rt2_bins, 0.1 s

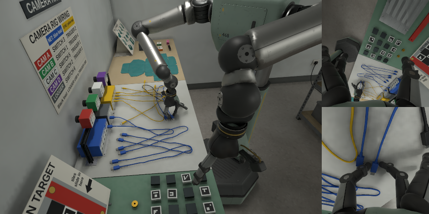R 320 -234 18, 0 0 -100, -100 9 0, 17, tips 0 -19 145, 23 102 129, 0 16 147, -23 102 130. L 645 280 334, 1 0 -100, 94 -33 1, 126, tips 0 76 145, 23 -102 129, 0 -74 147, -23 -102 129. Base. Camera 948 408 791, -51 -60 -62, -73 68 -5

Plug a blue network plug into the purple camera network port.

0 128 128 128 128 128 128 254 128 128 128 128 128 128 128 128 128 128 128 128 128 128 128 128 128 128 0 128 128 128 128 128 128 128 128 128 128 128 128 128 128 128
